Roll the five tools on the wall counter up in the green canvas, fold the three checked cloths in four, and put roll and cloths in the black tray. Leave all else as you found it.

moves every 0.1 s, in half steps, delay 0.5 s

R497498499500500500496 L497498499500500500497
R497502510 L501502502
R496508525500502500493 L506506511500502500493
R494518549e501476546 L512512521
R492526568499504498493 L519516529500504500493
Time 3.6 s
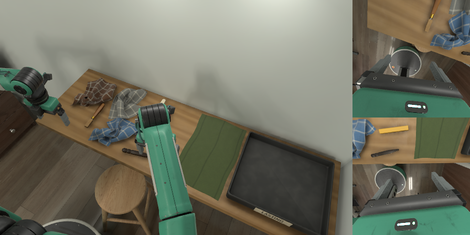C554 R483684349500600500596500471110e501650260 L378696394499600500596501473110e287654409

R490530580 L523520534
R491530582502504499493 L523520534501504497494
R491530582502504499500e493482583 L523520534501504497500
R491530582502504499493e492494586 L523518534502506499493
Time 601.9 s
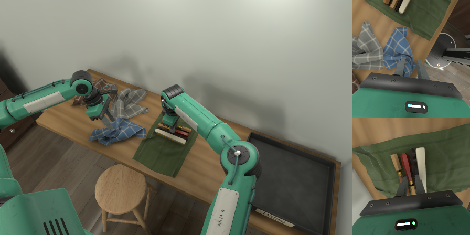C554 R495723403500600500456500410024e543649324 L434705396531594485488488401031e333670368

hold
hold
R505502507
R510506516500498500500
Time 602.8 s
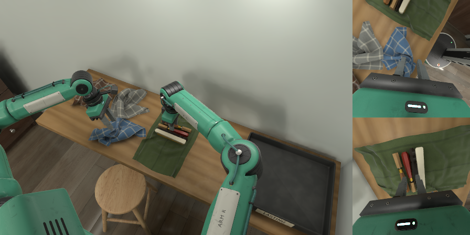C554 R495719403500600500456500410024e543647324 L434705396531594485488488401031e333670368

R503516501
R501516497
R501516496
R501514497
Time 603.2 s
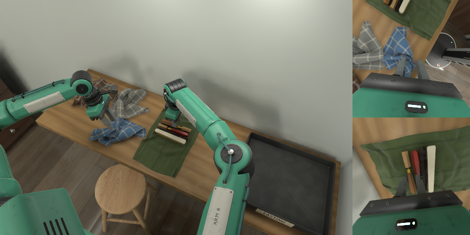C554 R498722410500600500459500409024e539651326 L434705396531594485488488401031e333670368

R501514497
R501510496
R501506496
hold
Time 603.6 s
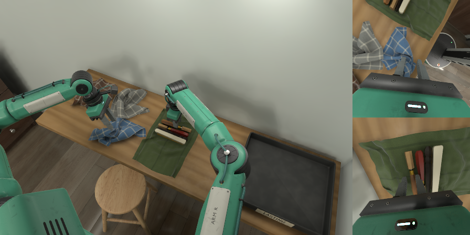C554 R499726411500600500461500408024e537654327 L434705396531594485488488401031e333670368

hold
hold
R499498498500500500495
hold
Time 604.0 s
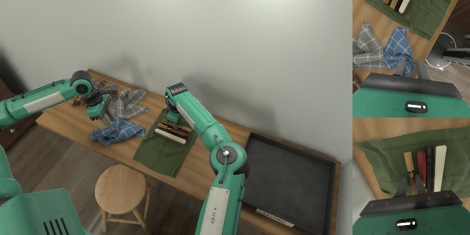C554 R499730411500600499460500408024e537656327 L434705396531594485488488401031e333670368

R501498496500500500496
hold
R501498496503500501495
hold
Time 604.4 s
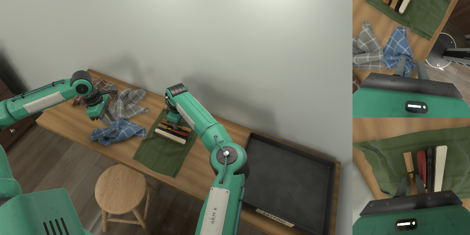C554 R499730411500600500460500408024e537656327 L434705396531594485488488401031e333670368

R501496497500500500500
R501498496
hold
hold
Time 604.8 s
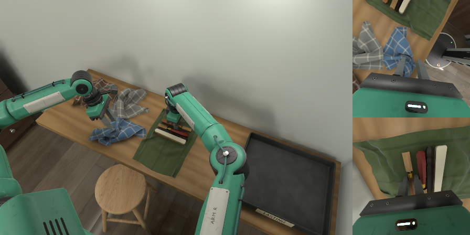C554 R499730411500600499460500408016e537656327 L434705396531594485488488401031e333670368

hold
R501488497
R501480497
R501470497
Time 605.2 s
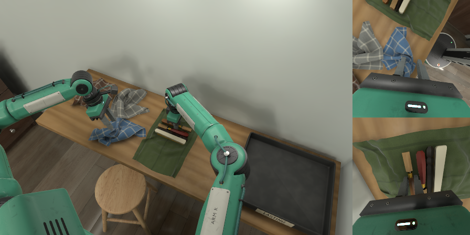C554 R499730411500600500460500408016e538656327 L434705396531594485488488401031e333670368

R501468496
R500470494
R497478491500502500500
R490484476500504500500
R483488464500506500500
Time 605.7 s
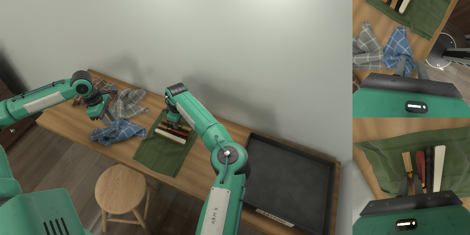C554 R499728411500600500460500408016e538655327 L434705396531594485488488401031e333670368

R484492461
R486496467501504502500
R490504478
R495508485
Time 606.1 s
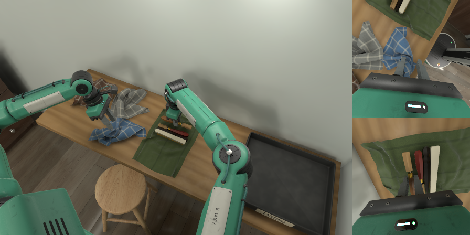C554 R499723410500600500460500408016e539652327 L434705396531594485488488401031e333670368

R497510491
R500506494
R501502496
hold
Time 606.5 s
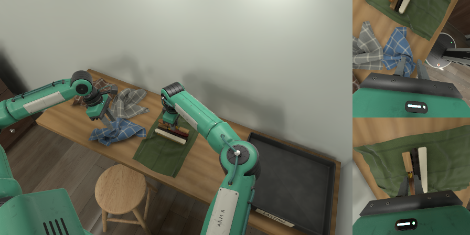C554 R495722403500600500457500410016e544649324 L434705396531594485488488401031e333670368

hold
R501500497
hold
R499502498
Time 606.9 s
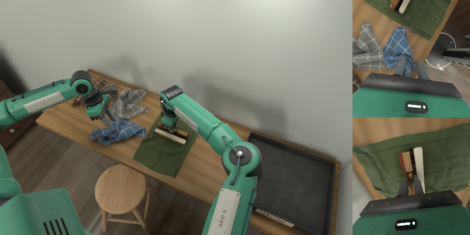C554 R494724402500600500457500410016e544650324 L434705396531594485488488401031e333670368

R499504498
R501504496
R501504496
R501502497
R499502498
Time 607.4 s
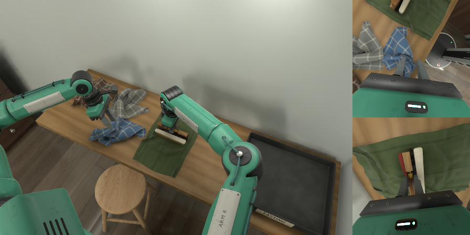C554 R494724402500600500457500410016e544650324 L434705396531594485488488401031e333670368

R499502498
hold
hold
hold
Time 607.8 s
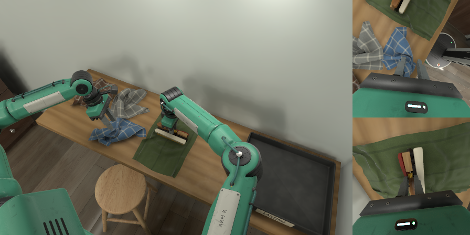C554 R494725401500600500457500410016e544650324 L434705396531594485488488401031e333670368

hold
hold
hold
hold
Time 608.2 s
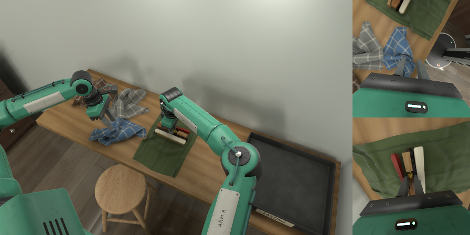C554 R494726402500600500457500410016e544651324 L434705396531594485488488401031e333670368

R501498497500500500507
hold
R501500497500500500510
R501500497500500500504
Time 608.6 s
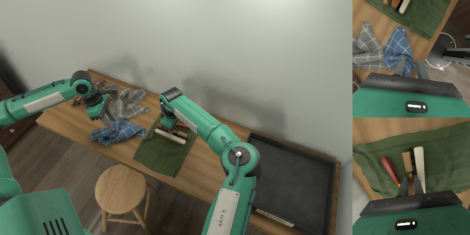C554 R494726402500600500457500410016e544651324 L434705396531594485488488401031e333670368

hold
hold
hold
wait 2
R501492497
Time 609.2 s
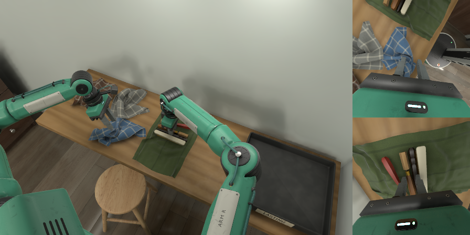C554 R494726402500600500457500410026e544651324 L434705396531594485488488401031e333670368

R501486497
R501480496
R501476496
R501474497
R501478497
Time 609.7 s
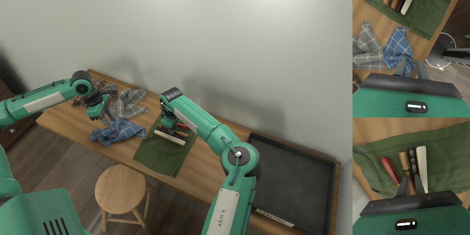C554 R494726402500600500457500410020e544651324 L434705396531594485488488401031e333670368

R501484497
R501488497
hold
hold
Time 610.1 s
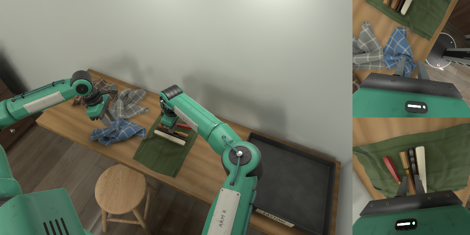C554 R494722401500600500457500410020e544649324 L434705396531594485488488401031e333670368

hold
R495500487500500500503e496494501
R490502476500500500506
R484502467
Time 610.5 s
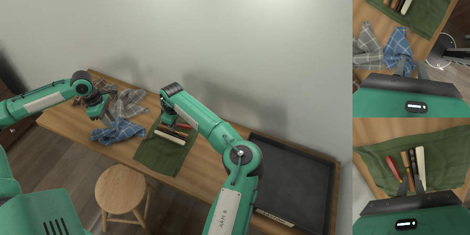C554 R494719402500600500457500410020e544648324 L434705396531594485488488401031e333670368

R483506464502500499503
R486510471
R491512482
R497514491
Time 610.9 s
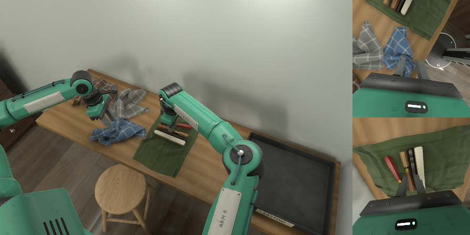C554 R493720400500600499457499410026e544647324 L434705396531594485488488401031e333670368

R500514494
R501514496
R501514496
R501512497
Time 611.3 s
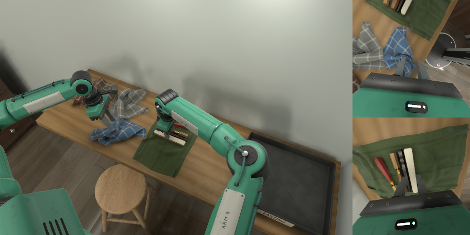C554 R490722394500600500457500410029e547645322 L434705396531594485488488401031e333670368

R501508497
hold
hold
hold
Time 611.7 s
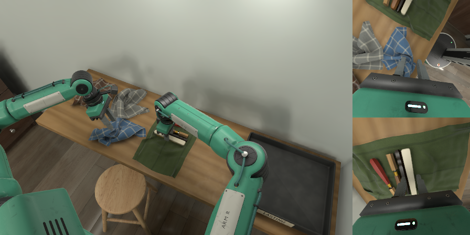C554 R490725394500600500457500410029e547647322 L434705396531594485488488401031e333670368

R501498497500500500496
hold
hold
R499498496500500500496
hold
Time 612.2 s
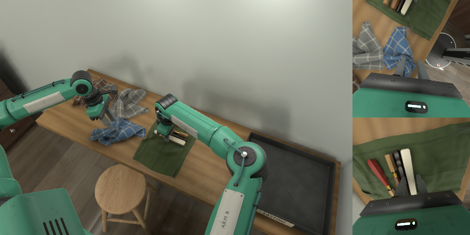C554 R490727394500600500457500410029e547648323 L434705396531594485488488401031e333670368

R501498497500500500496
hold
R501498497
hold
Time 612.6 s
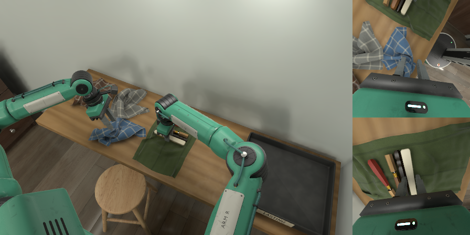C554 R490727394500600500457500410021e547648323 L434705396531594485488488401031e333670368

R501498497500500500496
hold
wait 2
R499496496
R498494494
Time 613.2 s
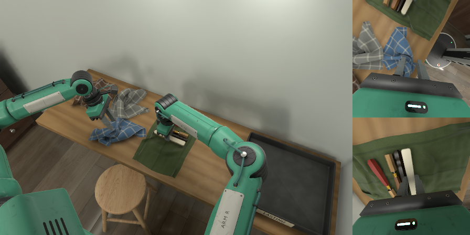C554 R490727394500600500457500410019e547648323 L434705396531594485488488401031e333670368

R499494492
R499496492
R499498492
hold
R498500494
hold
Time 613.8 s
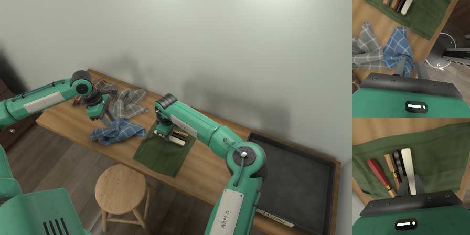C554 R490726393500600500457500410019e547648323 L434705396531594485488488401031e333670368

hold
hold
hold
hold
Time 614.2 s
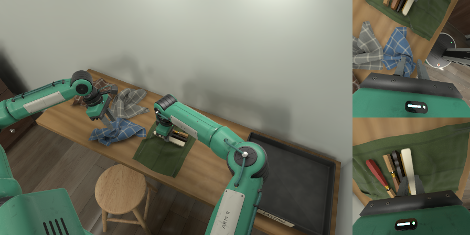C554 R489726392500600500457500410019e547647322 L434705396531594485488488401031e333670368

R501498497500500500510
R501498497500500500503
R501498496500500500509
hold
R501498497
hold
